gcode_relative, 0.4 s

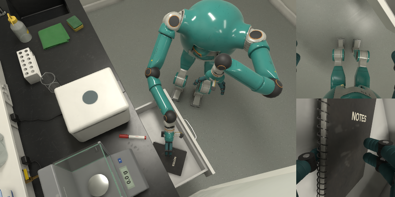R 752 -39 54, 62 20 -76, 74 17 65, 55, tips 0 -40 145, 12 33 147, -12 33 146. L 434 63 366, -1 -1 -100, 0 -100 1, 126, tips 0 75 145, 12 -74 147, -12 -74 147. Camera 1061 -69 1398, -41 -13 -90, -32 95 1

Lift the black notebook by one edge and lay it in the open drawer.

T1 G91 G1 X0.2 Y-0.2 Z-4.9 A0.0 B0.0 C0.0 S48.2
T1 M100 (thumb) 0.0 4.3 0.1
